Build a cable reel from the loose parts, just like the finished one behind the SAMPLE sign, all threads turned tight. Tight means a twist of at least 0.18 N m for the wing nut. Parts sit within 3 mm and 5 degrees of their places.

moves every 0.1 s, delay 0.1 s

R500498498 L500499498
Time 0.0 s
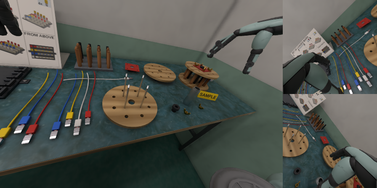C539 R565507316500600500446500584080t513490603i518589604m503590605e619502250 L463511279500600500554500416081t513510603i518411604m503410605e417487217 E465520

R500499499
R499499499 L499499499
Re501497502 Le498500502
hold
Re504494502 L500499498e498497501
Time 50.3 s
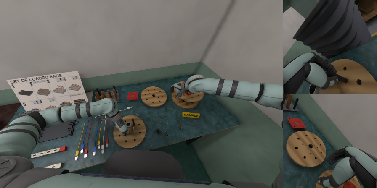C550 R557619355500600500471500596042t513512605i520566605m506567606e617550287 L475643299502600501428501569006t513472604i520453606m505454605e395583287 E503549

Lt500501500m500499500
Lt500502500i499498500m500498500
Lt500502500i500497500m500497500
Lt500506500i500492500m500492500
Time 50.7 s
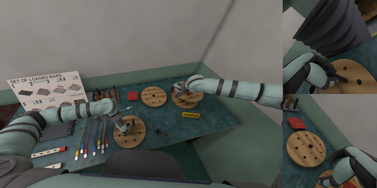C550 R557619355500600500471500596042t513512605i520566605m506567606e617550287 L475643299502600501428501569009t513474604i520452606m505452605e395583287 E503549

Lt500506500i500491499m500491500
Lt500504500
Lt500501500
Lm501499500
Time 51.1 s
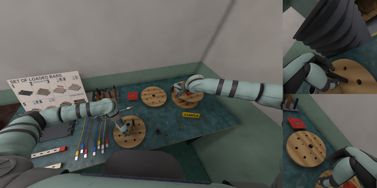C550 R557619355500600500471500596042t513512605i520566605m506567606e617550287 L475643299502600501428501569023t513479604i520444605m505444605e395583287 E503549

hold
hold
L500497499
L500495499
L499489499
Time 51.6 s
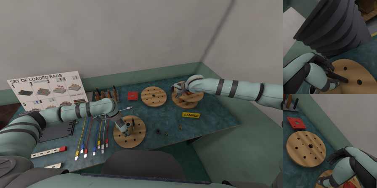C550 R557619355500600500471500596042t513512605i520566605m506567606e617550287 L475642299502600501428501569024t513479604i520442605m506443605e395583287 E503549

L499480499
L500464499
L499451501500499500500
L493449508500493500500
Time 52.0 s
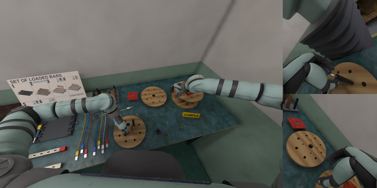C550 R557619355500600500471500596042t513512605i520566605m506567606e617550287 L474630299502600501428501569024t513479604i520442605m506443605e393578289 E503549

L486455517500487500500
L478471528499478500500
L471487537499471500500
L466497541499468499500
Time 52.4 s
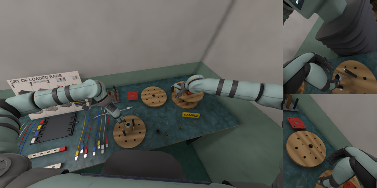C550 R557619355500600500471500596042t513512605i520566605m506567606e616550287 L469615307501600502415500553024t513479604i520442605m506443605e385565288 E503549

L465500543500467500500
L466501544500467500500
L466501544500467500500
L466500543501467501500
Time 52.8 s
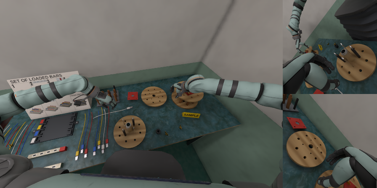C550 R557619355500600500471500596042t513512605i520566605m506567606e617550287 L452615328502600501400502501024t513479604i520442605m506443605e379560280 E503549

L466500544501466501500
L467501544500466500500
L466501544500466500500
L466501543501467501500
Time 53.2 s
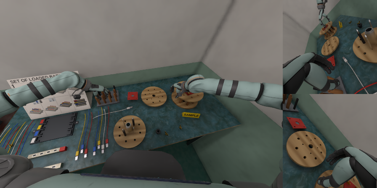C550 R557619355500600500471500596042t513512605i520566605m506567606e617550287 L439616345501600500409501458024t513479604i520442605m506443605e377558278 E503549

L466501543501467501500
L466500544501466501500
L467500544501466500500
L467502543500467500500
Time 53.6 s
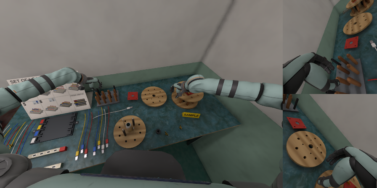C550 R557619355500600500471500596042t513512605i520566605m506567606e617550287 L422617367500600500447500415024t513479604i520442605m506443605e379557282 E503549

L469505541500469501500
L476513531501475501500
L485521520501483501500
L493522509501492501500
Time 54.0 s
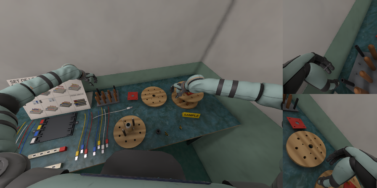C550 R557619355500600500471500596042t513512605i520566605m506567606e617550287 L410621383501600500485500401024t513479604i520442605m506443605e386560290 E503549

L499519502
L500511499
hold
hold
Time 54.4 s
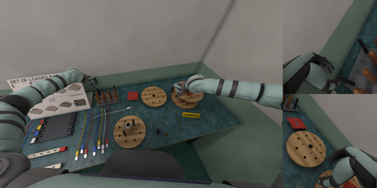C550 R557619355500600500471500596042t513512605i520566605m506567606e617550287 L409628384501600500489500401024t513479604i520442605m506443605e389565292 E503549

hold
hold
L501505499
L502513498
L501519498500499501500
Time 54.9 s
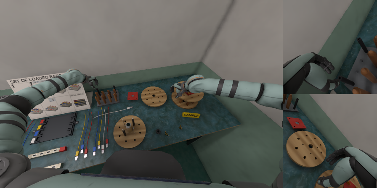C550 R557619355500600500471500596042t513512605i520566605m506567606e617550287 L409630384500600500489500401024t513479604i520442605m506443605e390565292 E503549

L501521499
L501519499500500500500
L501515499
L500507499
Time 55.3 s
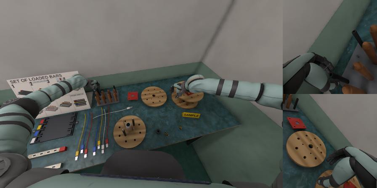C550 R557619355500600500471500596042t513512605i520566605m506567606e617550287 L409639384500600500489500401024t513479604i520442605m506443605e393570293 E503549

hold
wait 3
Lt500498500i500501500m500502500
Lt500496500i500503500m500504500
Lm500504500
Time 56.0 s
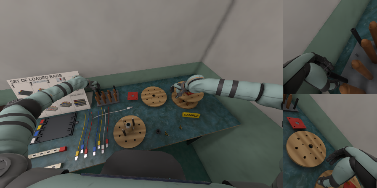C550 R557619355500600500471500596042t513512605i520566605m506567606e617550287 L409641384500600500489500401024t513479604i520442605m506443605e394572293 E503549

Lt500496500i500503500m500504500
Lt500497500i500503500m500504500
Lt500497500i500503500m500504500
Lt500497500i500503500m500505500
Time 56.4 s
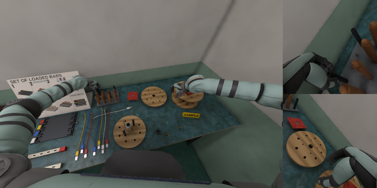C550 R557619355500600500471500596042t513512605i520566605m506567606e617550287 L409641384500600500489500401015t513474604i520446605m506448605e394572293 E503549

Lt500497500i500503500m500505500
Lt499497500i500503500m500505500
Lt499502500i500503500m500499500
Li500504500
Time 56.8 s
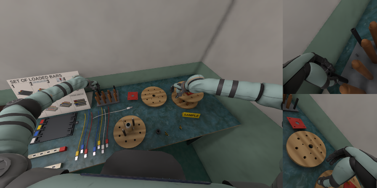C550 R557619355500600500471500596042t513512605i520566605m506567606e617550287 L409641384500600500489500401010t513473604i520449605m506452606e394572293 E503549

Lt500501500
Li500504501
Li500504500
Li500505500
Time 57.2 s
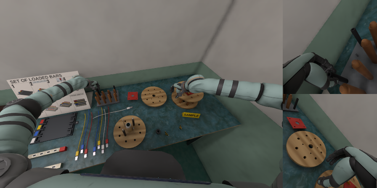C550 R557619355500600500471500596042t513512605i520566605m506567606e617550287 L409641384500600500489500401010t513474605i520453605m506450605e394572293 E503549

Lt500496499i499502499m500502499
Lt501493498m499503499
Lt501494499
L500497498i500502499
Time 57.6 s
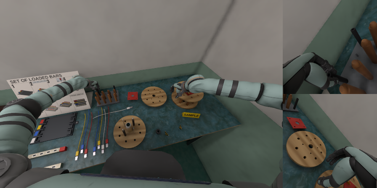C550 R557619355500600500471500596042t513512605i520566605m506567606e617550287 L409641384500600500489500401008t512474604i520455606m506451605e394572293 E503549

L501490498t500495499i500504499m500503499
L501480499t500494499e495487501
L501464499t500493498i499504498m500503499
L503450496500501500500m500503499
